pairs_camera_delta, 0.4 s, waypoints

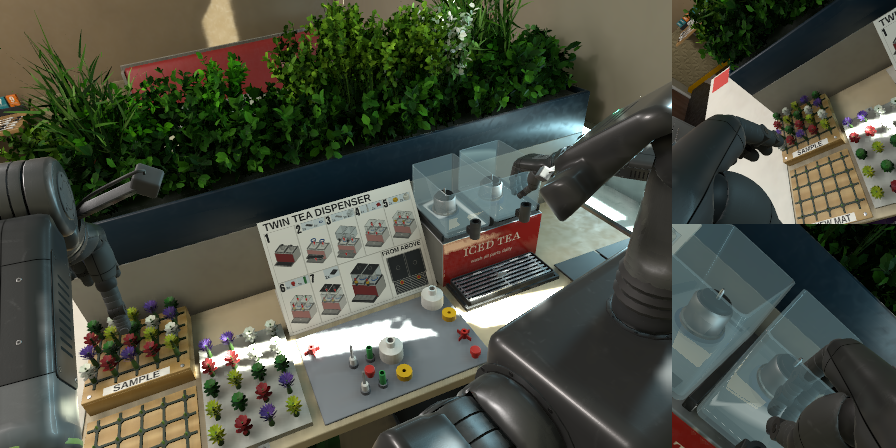R 465 -82 1138, -1 65 76, -49 -67 56, 0, tips 15 39 124, 21 53 125, 4 51 125, -12 49 122, -27 50 109. L -278 90 563, 13 82 56, 51 44 -74, 96, tips 15 12 123, 21 -106 124, 4 -106 125, -13 -107 122, -28 -104 102. Base. Camera 1670, -13 -82 -56

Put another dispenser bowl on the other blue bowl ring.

R: position x=+0 y=+2 z=+1 rotation rx=+0.6 ry=+0.4 rz=+0.2 thumb thumb_x=+0 thumb_y=+20 thumb_z=-9 index index_x=+0 index_y=-9 index_z=-4 middle middle_x=+0 middle_y=-2 middle_z=-1 ring ring_x=+1 ring_y=-4 ring_z=-3 little little_x=+0 little_y=-1 little_z=-1 | L: position x=+0 y=+0 z=+0 rotation rx=+0.1 ry=+0.0 rz=+0.0 | base forward=+0 left=+0 turn_left=+0.0
